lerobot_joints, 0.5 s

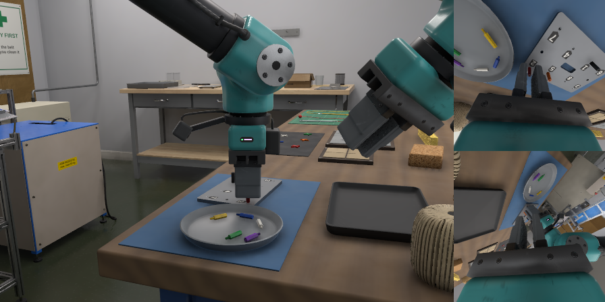R joints 0 45 72 24 73 -63, 693 -192 138, -13 67 -73, -79 38 49, 14. L joints -23 61 72 -22 57 160, 732 -8 31, 0 0 -100, 84 55 0, 12. Camera 249 -349 224, 77 60 -22, 62 -79 -2
{"right_j1.pos": -0.2, "right_j2.pos": 44.8, "right_j3.pos": 71.7, "right_j4.pos": 23.6, "right_j5.pos": 72.6, "right_j6.pos": -62.7, "right_grip.pos": 15, "left_j1.pos": -22.6, "left_j2.pos": 61.2, "left_j3.pos": 72.3, "left_j4.pos": -22.3, "left_j5.pos": 56.9, "left_j6.pos": 159.9, "left_grip.pos": 13}

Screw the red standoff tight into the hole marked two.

{"right_j1.pos": -0.2, "right_j2.pos": 44.8, "right_j3.pos": 71.7, "right_j4.pos": 23.6, "right_j5.pos": 72.6, "right_j6.pos": -62.7, "right_grip.pos": 15, "left_j1.pos": -22.7, "left_j2.pos": 61.1, "left_j3.pos": 72.5, "left_j4.pos": -22.5, "left_j5.pos": 56.7, "left_j6.pos": 131.7, "left_grip.pos": 6}
